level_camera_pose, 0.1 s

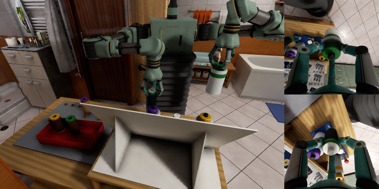R 47 413 636, -1 100 0, 96 1 27, 37, tips 0 -28 145, 22 13 145, -22 14 145. L 371 273 656, 0 100 1, 92 0 38, 38, tips 0 25 144, 22 -13 145, -26 -14 145. Base. Camera 626, -1 55 83, 100 2 0
R512603409499600500596501527037t500500500i500500500m500500500 L593568414500600501592500538038t500500500i500500500m500500500 B500500500

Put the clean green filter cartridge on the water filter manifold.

R526602398500600500596500527022t500519491i476485486m524485486 L593568414500600501592500538023t498477489i463513475m544520467
